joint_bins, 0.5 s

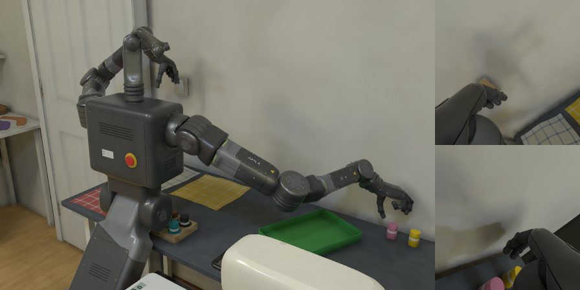R joints 19 63 -4 63 26 -50 46, 456 -760 93, 13 -20 -97, 55 -80 24, 60, tips 15 9 124, 24 84 125, 6 84 125, -10 41 66, -22 39 60. L joints 99 48 -51 114 80 -109 53, 425 199 443, -1 0 -100, -99 10 1, 96, tips 15 12 123, 21 -106 124, 4 -106 125, -13 -107 122, -28 -104 102. Torso joints 326. Base. Camera -981 -947 831, 79 50 -35, 54 -84 0

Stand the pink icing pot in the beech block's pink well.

134 126 125 122 127 130 125 159 128 128 128 128 128 128 128 128 128 128 128 128 128 128 128 128 126 126 126 126 128 128 255 128 128 128 128 128 128 128 128 128 128 128 128 128 128 128 128 127 129 127
